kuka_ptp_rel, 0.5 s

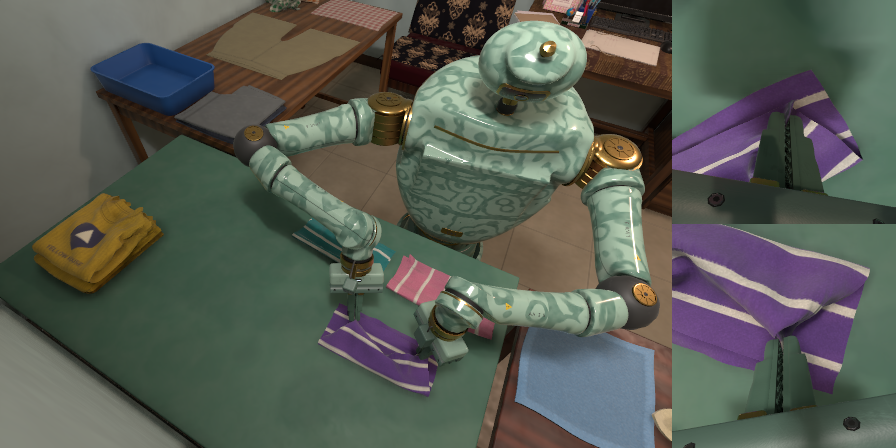R joints 109 56 -106 130 -143 77 42, 510 -193 790, 40 14 -90, 32 -95 -1, 2. L joints 96 9 -85 86 109 -105 55, 544 -30 787, 7 -9 -99, 82 58 0, 2. Torso joints 167. Base. Camera 879 -147 1541, -62 -17 -77, -30 95 3

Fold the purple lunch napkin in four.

R: GRIP(4.6)
L: PTP_REL {A1 -0.16, A2 0.13, A3 0.01, A4 -0.06, A5 -0.19, A6 0.11, A7 -0.25}
L: GRIP(0.0)
